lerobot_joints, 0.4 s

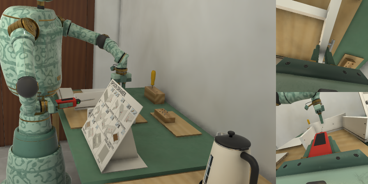R joints 36 45 -127 111 -61 -101 -23, 248 -125 89, 85 52 4, 52 -85 -7, 42. L joints 79 9 -92 72 105 -97 34, 507 25 122, 2 2 -100, 86 50 3, 18. Torso joints 387. Base. Camera 717 -1686 644, -6 96 -28, 99 8 7
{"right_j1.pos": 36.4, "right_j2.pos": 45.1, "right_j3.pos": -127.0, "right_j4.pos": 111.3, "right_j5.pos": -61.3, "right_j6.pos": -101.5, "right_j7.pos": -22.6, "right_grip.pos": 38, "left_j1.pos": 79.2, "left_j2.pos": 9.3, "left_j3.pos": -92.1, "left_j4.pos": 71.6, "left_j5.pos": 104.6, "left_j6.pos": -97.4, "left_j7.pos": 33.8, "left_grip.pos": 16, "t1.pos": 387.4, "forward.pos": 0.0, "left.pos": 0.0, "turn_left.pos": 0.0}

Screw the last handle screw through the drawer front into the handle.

{"right_j1.pos": 30.7, "right_j2.pos": 49.3, "right_j3.pos": -125.7, "right_j4.pos": 110.7, "right_j5.pos": -68.4, "right_j6.pos": -103.3, "right_j7.pos": -18.5, "right_grip.pos": 29, "left_j1.pos": 79.1, "left_j2.pos": 9.1, "left_j3.pos": -92.1, "left_j4.pos": 71.5, "left_j5.pos": 104.6, "left_j6.pos": -97.3, "left_j7.pos": 33.8, "left_grip.pos": 0, "t1.pos": 388.0, "forward.pos": 0.0, "left.pos": 0.1, "turn_left.pos": 0.0}
